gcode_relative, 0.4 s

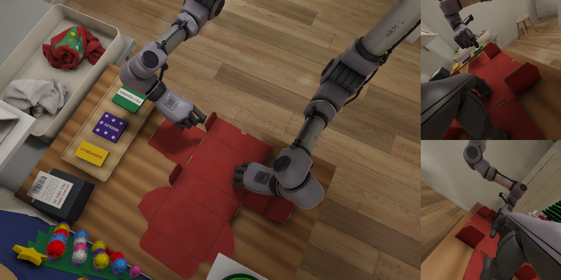R 397 -155 70, 1 30 -95, 4 95 30, 24, tips 15 19 109, 23 73 110, 5 44 75, -11 40 66, -27 38 60. L 442 102 17, 1 -1 -100, -2 100 -1, 79, tips 15 0 124, 25 -93 125, 5 -94 125, -15 -94 122, -38 -93 108. Base. Camera 656 105 890, -27 -20 -94, -53 85 -3

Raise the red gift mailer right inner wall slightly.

T1 G91 G1 X36.2 Y-62.7 Z-28.6 A-6.7 B0.1 C0.0 S24.4
T2 G91 G1 X0.0 Y0.0 Z0.0 A0.0 B0.0 C0.0 S63.2
T2 M100 (thumb) 0.9 -0.4 1.2
